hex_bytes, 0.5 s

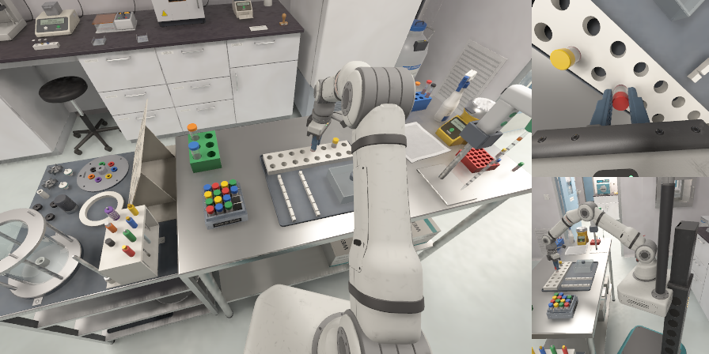R 191 640 681, 0 100 0, -53 0 -85, 21. Base. Head 13 51. Camera 700, 0 78 63, 100 0 0

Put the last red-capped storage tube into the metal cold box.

7C28E6526800800800D9E800800800800800
